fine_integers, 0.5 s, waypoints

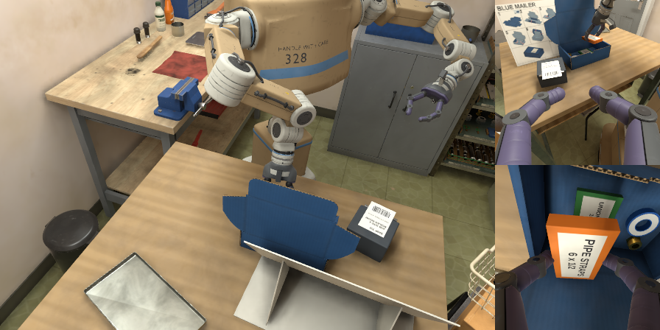R 407 -309 106, 32 -29 -90, 66 75 -1, 54, tips 0 -35 146, 0 36 146. L 377 231 254, 20 -92 -34, -98 -21 0, 28, tips 0 22 146, 0 -23 146. Base. Camera 928 -718 887, -63 38 -68, 48 87 4
40725,-30853,10635,9548,25479,-2245,5393,0,-3470,14585,0,3584,14627,37704,23141,25398,16473,-13221,11463,2800,0,2208,14572,0,-2252,14621,0,0,0

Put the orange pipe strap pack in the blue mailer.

43035,-29300,3873,10068,24499,-2660,3913,0,-1607,14175,0,834,13927,37689,23104,25401,16471,-13235,11463,2811,0,2230,14537,0,-2261,14618,9,8,5
